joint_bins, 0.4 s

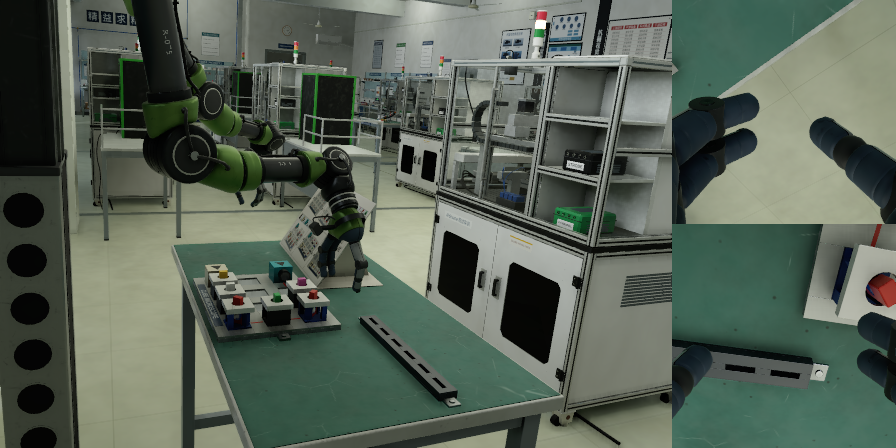R joints -17 3 86 -39 -91 -87, 481 -166 128, 0 1 -100, -25 97 1, 85, tips 0 -51 145, 12 50 147, -12 51 147. L joints 38 30 48 -39 -88 -73, 458 604 128, 0 0 -100, -77 64 0, 30, tips 0 24 146, 12 -23 147, -12 -23 147. Torso joints 836. Base. Camera 16 -1213 530, 38 89 -24, 93 -37 7

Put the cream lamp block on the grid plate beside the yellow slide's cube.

174 169 74 130 126 150 172 128 128 128 128 128 128 128 128 128 128 128 128 128 128 128 61 128 128 128 128 128 128 128 128 128 128 128 128 128
